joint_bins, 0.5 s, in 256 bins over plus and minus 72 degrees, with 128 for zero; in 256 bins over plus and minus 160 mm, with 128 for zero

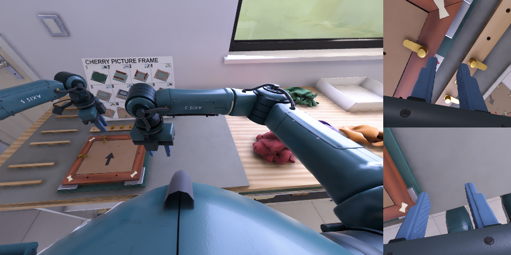R joints 80 1 -84 98 -99 98 101, 343 85 945, 0 0 -100, -9 -100 0, 46. L joints 87 55 -96 82 -91 82 132, 516 356 905, 0 1 -100, 97 25 0, 27. Torso joints 394. Base. Head -4 48. Camera 107 -5 1320, 67 -5 -74, -7 -100 0

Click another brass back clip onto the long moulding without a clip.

128 128 128 128 128 128 128 107 122 115 129 102 129 123 116 62 128 128 128 128 128 128
